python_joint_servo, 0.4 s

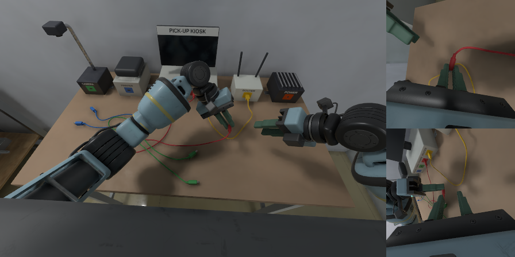R joints 48 51 -22 132 64 -71 -112, 463 -191 138, 45 55 -70, -13 -74 -66, 32. L joints 80 -2 -45 69 72 -91 49, 511 -104 87, -25 -59 -77, -3 79 -61, 11. Torso joints 403. Base. Head 3 55. Camera 187 4 516, 57 3 -82, 5 -100 0
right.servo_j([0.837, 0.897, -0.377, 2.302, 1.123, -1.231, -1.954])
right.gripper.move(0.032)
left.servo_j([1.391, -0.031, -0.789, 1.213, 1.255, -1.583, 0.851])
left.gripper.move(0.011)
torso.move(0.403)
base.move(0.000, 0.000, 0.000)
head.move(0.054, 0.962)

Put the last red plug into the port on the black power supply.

left.servo_j([1.325, -0.083, -0.745, 1.253, 1.199, -1.467, 1.103])
left.gripper.move(0.000)
